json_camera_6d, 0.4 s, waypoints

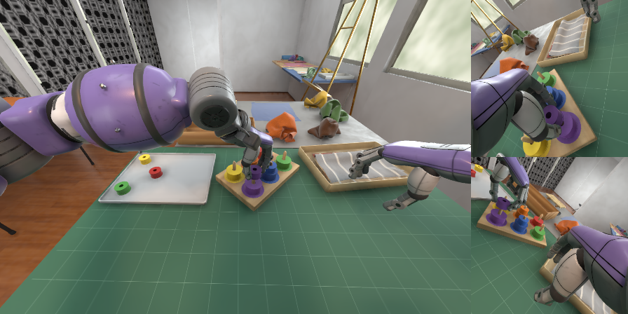R 275 61 315, -7 68 73, -36 -69 62, 60, tips 15 9 125, 21 84 125, 4 84 125, -13 85 122. L 51 34 400, 0 80 60, -72 41 -55, 29, tips 15 -23 124, 24 -66 125, 7 -67 125, -11 -43 56. Base. Head 0 37. Camera 362, 0 -80 -60
{"right": {"position": [0.275, 0.061, 0.315], "rotation": [-0.930, 0.220, -0.294, -0.361, -0.695, 0.622], "gripper": 0.060, "thumb": [0.015, 0.009, 0.125], "index": [0.021, 0.084, 0.125], "middle": [0.004, 0.084, 0.125], "ring": [-0.013, 0.085, 0.122]}, "left": {"position": [0.051, 0.034, 0.400], "rotation": [0.690, 0.438, -0.576, -0.724, 0.415, -0.551], "gripper": 0.029, "thumb": [0.015, -0.023, 0.124], "index": [0.024, -0.066, 0.125], "middle": [0.007, -0.067, 0.125], "ring": [-0.011, -0.043, 0.056]}, "base": [0.000, 0.000, 0.000], "head": [0.000, 0.649]}

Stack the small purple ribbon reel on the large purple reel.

{"right": {"position": [0.274, 0.061, 0.315], "rotation": [-0.930, 0.220, -0.294, -0.361, -0.695, 0.622], "gripper": 0.060, "thumb": [0.015, 0.010, 0.125], "index": [0.021, 0.084, 0.125], "middle": [0.004, 0.084, 0.125], "ring": [-0.013, 0.085, 0.122]}, "left": {"position": [0.051, 0.043, 0.406], "rotation": [0.690, 0.438, -0.576, -0.724, 0.415, -0.551], "gripper": 0.014, "thumb": [0.015, -0.033, 0.123], "index": [0.023, -0.061, 0.124], "middle": [0.006, -0.062, 0.124], "ring": [-0.010, -0.043, 0.056]}, "base": [0.000, 0.000, 0.000], "head": [0.002, 0.649]}
